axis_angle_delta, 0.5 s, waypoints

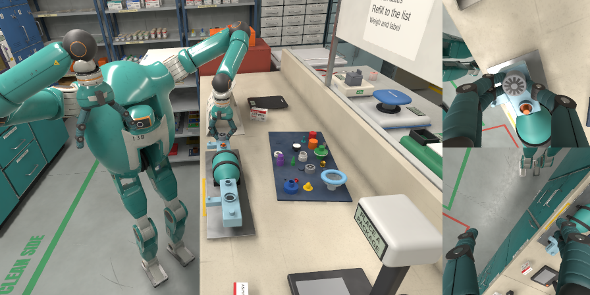R 384 -214 324, 0 0 -100, 0 100 0, 126, tips 0 -75 146, 12 74 147, -12 74 147. L 329 245 101, -4 0 -100, 87 49 -3, 27, tips 0 21 144, 12 -24 146, -12 -22 146. Base. Camera 1110 -392 694, -66 52 -54, 65 76 -5

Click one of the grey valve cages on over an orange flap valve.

right position: 0.0 0.0 0.0
left position: -0.1 0.1 0.7; rotation: 0.45 0.84 0.31 0.2; gripper: 1.2; thumb: 0.0 -3.2 -1.7; index: 0.0 2.9 -1.1; middle: 0.0 2.6 -1.1
base: 0.0 0.0 0.0
